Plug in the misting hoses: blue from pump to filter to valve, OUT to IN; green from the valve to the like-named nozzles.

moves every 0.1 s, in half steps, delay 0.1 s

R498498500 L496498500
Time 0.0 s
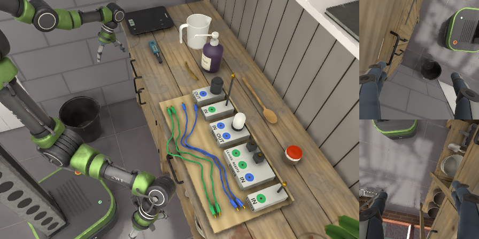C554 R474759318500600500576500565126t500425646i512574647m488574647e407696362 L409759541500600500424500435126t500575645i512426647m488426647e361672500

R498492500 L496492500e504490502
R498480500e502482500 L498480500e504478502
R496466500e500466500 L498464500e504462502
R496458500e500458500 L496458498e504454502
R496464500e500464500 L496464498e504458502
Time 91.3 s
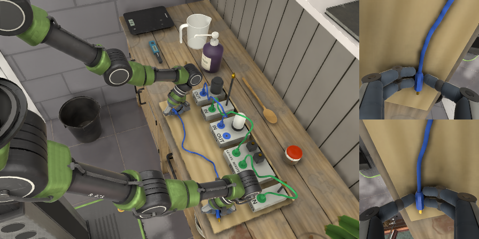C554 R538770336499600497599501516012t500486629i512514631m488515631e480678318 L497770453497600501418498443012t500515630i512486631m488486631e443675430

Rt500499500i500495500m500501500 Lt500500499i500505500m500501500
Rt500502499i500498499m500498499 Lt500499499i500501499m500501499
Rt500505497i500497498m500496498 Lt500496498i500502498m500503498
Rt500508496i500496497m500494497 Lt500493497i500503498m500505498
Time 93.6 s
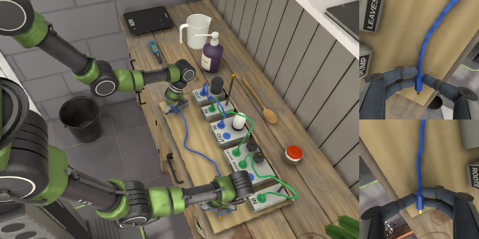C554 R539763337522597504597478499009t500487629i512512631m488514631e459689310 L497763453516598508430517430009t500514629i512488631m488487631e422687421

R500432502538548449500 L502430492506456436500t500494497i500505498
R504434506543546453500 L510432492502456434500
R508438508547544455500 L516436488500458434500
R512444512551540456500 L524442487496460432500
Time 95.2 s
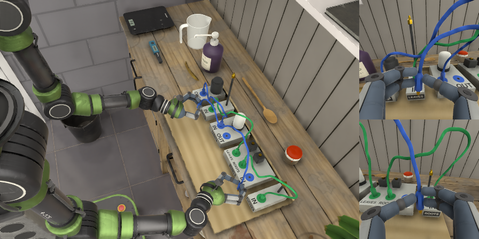C554 R559738353593511536537488408009t500487629i512512631m488514631e438693304 L528738440593510535533513407008t500513629i512489631m488487631e399693409

R552496560 L605498409
R546498561 L599500405
R538500557 L589500407
R529500545 L572500422
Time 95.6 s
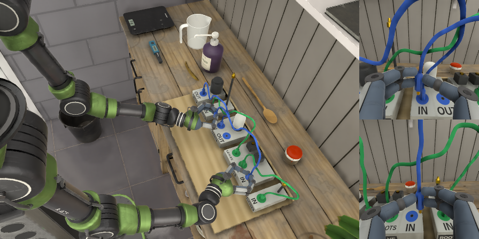C554 R568738362594504535535494407009t500487629i512512631m488514631e450691308 L545738426593503536536508407008t500513629i512489631m488487631e414691409

R519500535 L554500440t500495498i500504498
R511500522 L533500463t500496498i500503498m500504498
hold
hold
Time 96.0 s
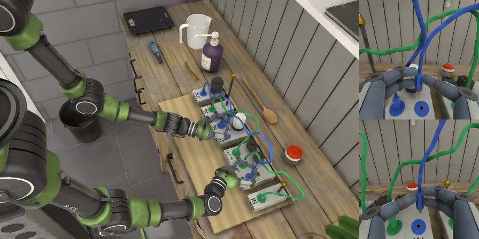C554 R572739368594504535535494407009t500487629i512512631m488514631e455690310 L553738417593503536536507407009t500513629i512488631m488487631e422689408

hold
hold
hold
hold
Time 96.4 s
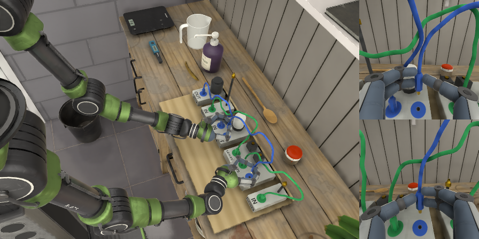C554 R572739368594504535535494407009t500487629i512512631m488514631e455690310 L554738416593503536535507407009t500513629i512488631m488487631e422689408

L498500500
R498506500e504506502 L498506500e506506500
R498520500e504522502 L498522500e504520500
R498538500e504538502 L498538500e504538500
R498548500e502550500 L498548500e504550500
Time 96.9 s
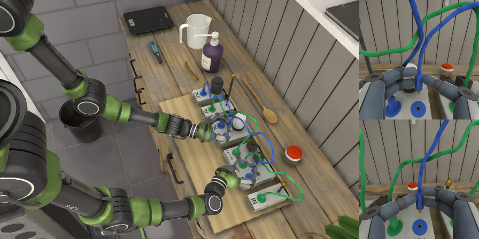C554 R572741368594504535535494407009t500487629i512512631m488514631e455693310 L554740416593504536535507407009t500513629i512488631m488487631e423691408

R498546500e502550500 L498546500e502550500
R498532500e502536500 L498534500e502536500
hold
hold
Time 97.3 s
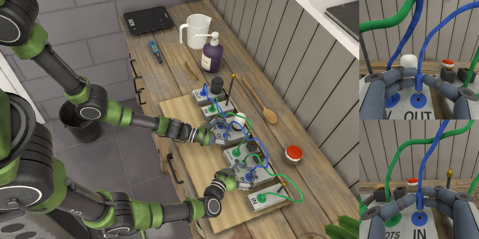C554 R572748368594504535535494407008t500487629i512512631m488514631e455699310 L554747417593504536535507407009t500513629i512488631m488487631e422698408

hold
hold
hold
L498498500
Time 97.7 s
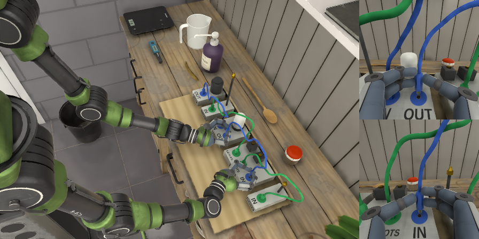C554 R572748368594504535535494407008t500487629i512512631m488514631e455700310 L554748416593504536535507407009t500513629i512488631m488487631e422698408

hold
hold
R498500502 L498500500
R500504504 L500504500
R500510504 L502508502
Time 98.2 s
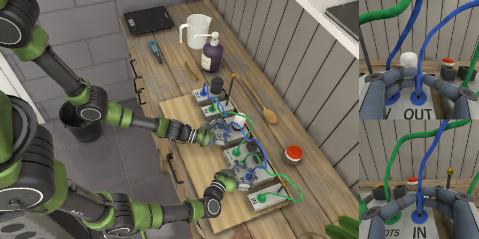C554 R572748368594504535535494407008t500487629i512512631m488514631e455699310 L554748416593504536535507407009t500513629i512488631m488487631e423698408

R500512502 L502512502
R498516502 L500514502
R498514500 L498514500
R498512500 L496512500
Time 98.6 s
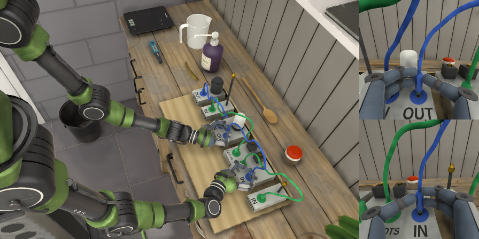C554 R572750369594504535535494407008t500487629i512512631m488514631e457699311 L554750417593504536535507407009t500513629i512488631m488487631e425697408

R498510500 L498510498
L498508500
R498504500 L498504500
hold
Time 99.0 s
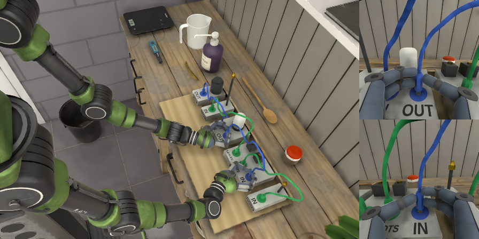C554 R572752369594504535535494407009t500487629i512512631m488514631e459698312 L554752417593503536535507407009t500513629i512488631m488487631e427696408

hold
Lt500495497i500504498
Lm500505498
Lt500494497i500505498
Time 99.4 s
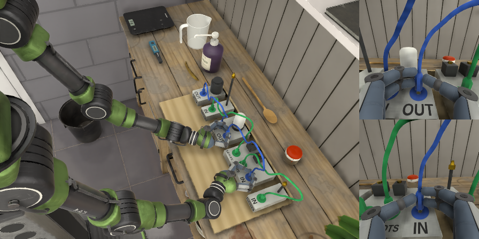C554 R572752369594504535535494407009t500487629i512512631m488514631e459698312 L554752417593503536535507407009t500513629i512488631m488487631e428696408

R498506500500500502500t500510494i500492496m500492496 L496506500t500490494i500508496m500508496
R496512498498500504500t500514490i500489494m500488494 L496512500t500486491i500511494m500512494
R496520498498500506500t500515490 L496520500m500512493
R496524498i500488494 L496524500
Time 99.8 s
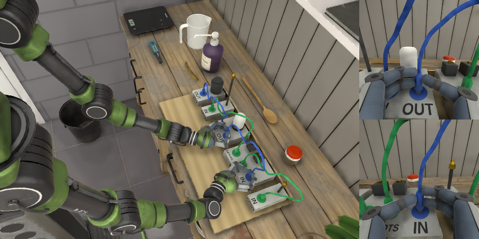C554 R572753369593505535535494407007t500489628i512512630m488513631e460698312 L554753417593503536535507407007t500512628i512489630m488487631e429695409

R496528500 L496528500i500511494
R496532498 L494532500
R496532498 L494532500
R496530498
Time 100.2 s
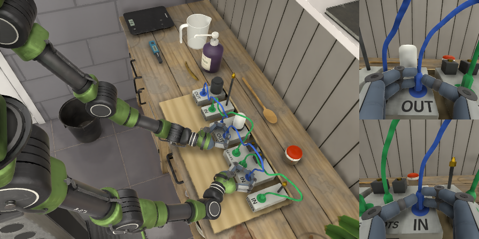C554 R572754369593505535536494407007t500489628i512512631m488514631e462697312 L554754416593502535535507407007t500512628i512489630m488487631e433693409

hold
hold
hold
hold
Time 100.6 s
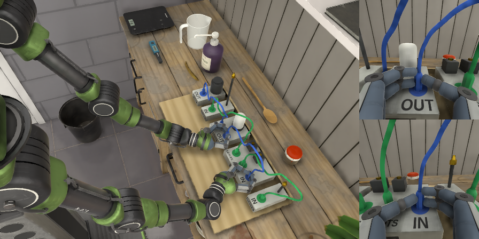C554 R572755369593505535536494407007t500489628i512512631m488514631e464696313 L555755417593502536535507407007t500512628i512488630m488487631e436692409

L492520500
R496514498 L494512500
R496506498 L494504500
R498500498 L494500500
R498496498 L494496500
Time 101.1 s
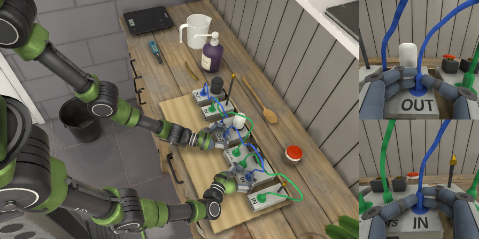C554 R572755369593506535536494407007t500489628i512512631m488514631e462697312 L554755417593503536535507407007t500512628i512488630m488487631e432694409

L494494500
hold
hold
L496496500
